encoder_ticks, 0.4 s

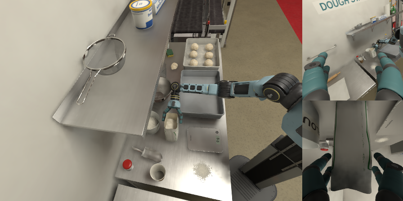R joints -5 43 40 53 -85 91 -10, 382 -549 155, 63 60 -50, -69 72 0, 98, tips 18 -57 131, 19 57 131, -19 57 131, -19 -57 131. L joints 22 65 40 99 -41 93 -140, 357 355 674, 37 -92 -12, -88 -30 -36, 112, tips 19 66 131, 19 -66 131, -19 -66 131, -19 66 131. Torso joints 935. Camera 668 -130 1050, -23 -57 -79, -83 54 -14
1991,2532,2504,2653,1078,3083,1930,98,18,-57,131,19,57,131,-19,57,131,-19,-57,131,2302,2791,2500,3169,1579,3107,458,112,19,66,131,19,-66,131,-19,-66,131,-19,66,131,935

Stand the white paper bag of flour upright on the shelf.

1991,2532,2504,2653,1078,3083,1930,83,18,-48,131,19,50,131,-19,49,131,-19,-50,132,2302,2791,2500,3169,1579,3107,458,112,19,66,131,19,-66,131,-19,-66,131,-19,66,131,935
